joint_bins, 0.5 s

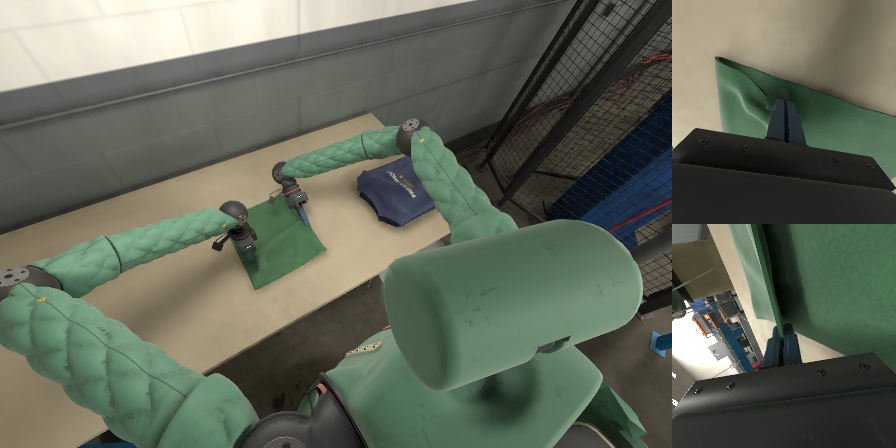R joints 83 27 -118 78 129 -96 -48, 696 -144 836, -80 -1 -60, 60 1 -80, 3. L joints 88 35 -116 105 -88 68 -21, 669 104 837, -20 -1 -98, 98 2 -20, 2. Torso joints 755. Base. Camera 110 204 1828, 43 -37 -82, -54 -83 9

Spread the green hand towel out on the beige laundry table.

128 128 128 128 128 128 128 0 128 128 128 128 128 128 127 0 128 128 128 128
